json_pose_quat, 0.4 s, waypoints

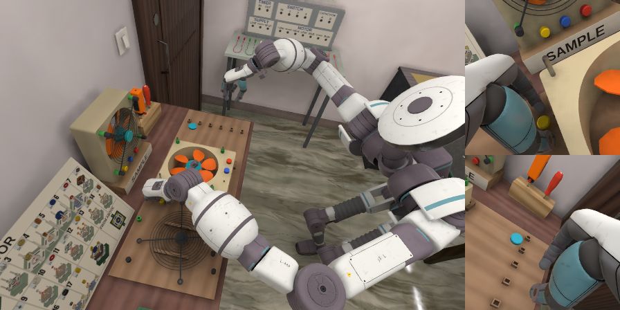R 620 -490 1017, -1 -1 -100, 94 -35 0, 13, tips 22 34 153, 23 82 154, 9 54 93. L 948 -82 853, -4 -13 -99, -94 35 -1, 19, tips 21 -31 153, 23 -85 155, 9 -54 93. Base. Camera 860 443 1697, -20 -64 -74, -98 17 11
{"right": {"position": [0.620, -0.490, 1.017], "rotation": [0.002, 0.822, 0.569, -0.004], "gripper": 0.013, "thumb": [0.022, 0.034, 0.153], "index": [0.023, 0.082, 0.154], "middle": [0.009, 0.054, 0.093]}, "left": {"position": [0.948, -0.082, 0.853], "rotation": [0.055, 0.569, -0.819, 0.044], "gripper": 0.019, "thumb": [0.021, -0.031, 0.153], "index": [0.023, -0.085, 0.155], "middle": [0.009, -0.054, 0.093]}, "base": [0.000, 0.000, 0.000]}

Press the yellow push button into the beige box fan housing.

{"right": {"position": [0.620, -0.490, 1.016], "index": [0.023, 0.081, 0.154]}, "left": {"position": [0.947, -0.082, 0.853], "gripper": 0.007, "thumb": [0.021, -0.039, 0.153], "index": [0.024, -0.076, 0.155]}}
